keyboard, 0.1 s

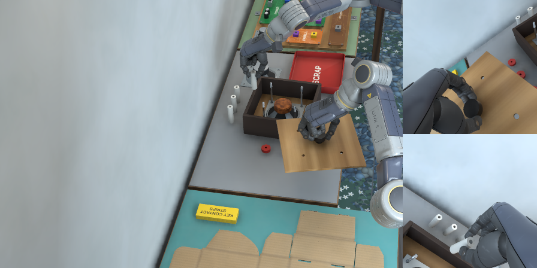R 43 1133 1491, -3 100 1, -96 -4 27, 4, tips 15 33 124, 15 60 126, 7 44 67, -10 40 59, -21 40 53. L 194 1097 1162, 0 100 0, 99 0 -17, 25, tips 15 -26 124, 23 -66 125, 7 -66 124, -11 -43 56, -22 -42 51. Base. Camera 1288, -7 67 74, 100 10 0

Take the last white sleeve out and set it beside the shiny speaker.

R> a7 f6 w20 q1 x4 thumb 1 2 0 index 1 -2 -1 middle 0 0 -1 ring 0 1 0 L> x15
